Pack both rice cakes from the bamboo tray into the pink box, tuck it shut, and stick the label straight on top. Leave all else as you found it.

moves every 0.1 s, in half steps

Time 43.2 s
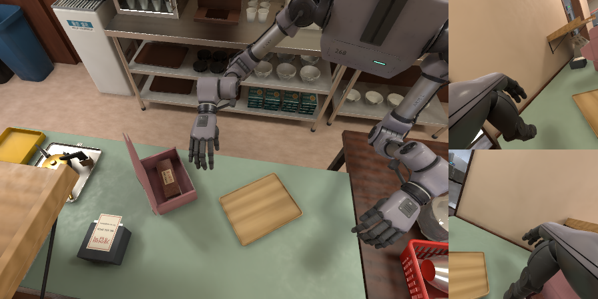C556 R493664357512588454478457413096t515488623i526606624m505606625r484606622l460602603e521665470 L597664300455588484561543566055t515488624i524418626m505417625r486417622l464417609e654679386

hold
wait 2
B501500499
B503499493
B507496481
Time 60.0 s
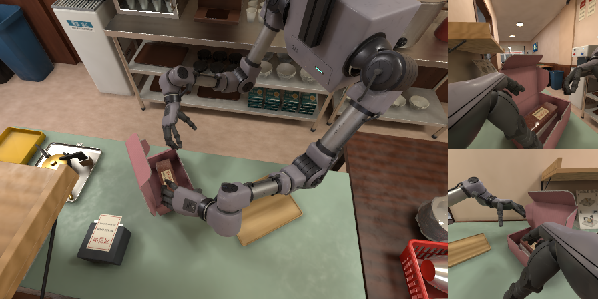C556 R466686391549578461455484412096t515488623i526604625m505606625r484606622l460602603e524675460 L469682336473571565594535502096t515512623i526396625m505394625r484394622l460398603e572671346

R493536416503492506500 L523502415549460471500
R488546425 L508508405547460471500
R488552445 L484512403542464476500
R490554465 L461514414532472481500
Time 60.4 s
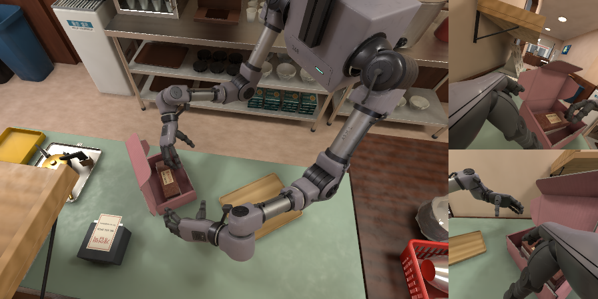C556 R465695375549579464459484410096t515488623i526604625m505606625r484606622l460602603e523671446 L471682317465552578593509536096t515512623i526396625m505394625r484394622l460398603e577667335

R492548483 L438512446521482488500
R495538492 L428508485
R498524498 L441506528502498498500
R498512500 L465504554
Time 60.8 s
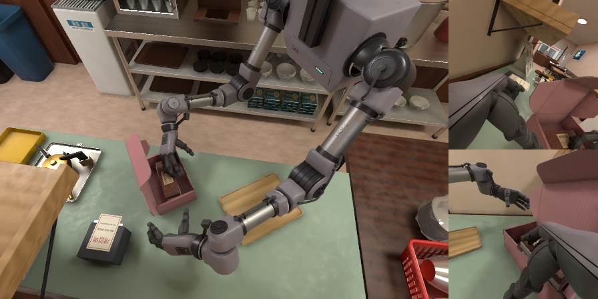C556 R463702373548579463459483410096t515488623i526604625m505606625r484607622l460602603e522670445 L458684312462546580590500543096t515512623i526396625m505394625r484394622l460398603e564660333

R502510502 L502504556498500500500
L531504547
L552508539498502500500
L560510540500504500500i500498499
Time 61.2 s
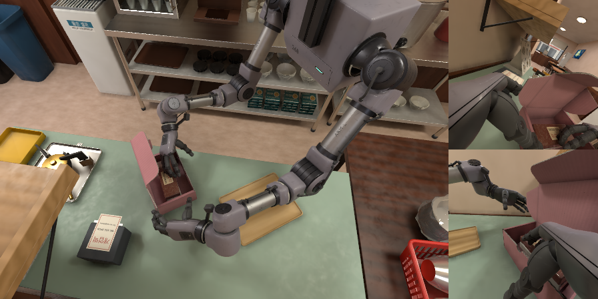C556 R463703372548579462459482411096t515488623i526604625m505606625r484607621l460602603e522671445 L462685322462547579590500543096t515512623i526396625m505394625r484394622l460398603e570667340

Rr500498501 L553508549504506496500
L536504557507504491500
L509492563514500484500i500499500
Rr500498501 L487482568520496478500
